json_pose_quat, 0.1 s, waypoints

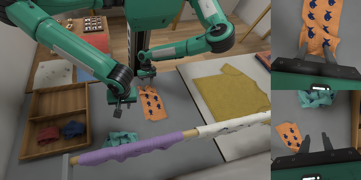R 587 -265 192, 0 0 -100, -12 -99 0, 35. L 407 -76 17, 57 0 -82, 1 -100 1, 47. Base. Camera 826 -283 719, -50 15 -85, 24 97 3
{"right": {"position": [0.587, -0.265, 0.192], "rotation": [0.000, -0.998, 0.062, 0.000], "gripper": 0.035}, "left": {"position": [0.407, -0.076, 0.017], "rotation": [0.002, 0.955, 0.004, 0.298], "gripper": 0.047}, "base": [0.000, 0.000, 0.000]}

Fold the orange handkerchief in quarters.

{"left": {"position": [0.406, -0.076, 0.014], "rotation": [0.003, 0.955, 0.007, 0.295], "gripper": 0.046}}
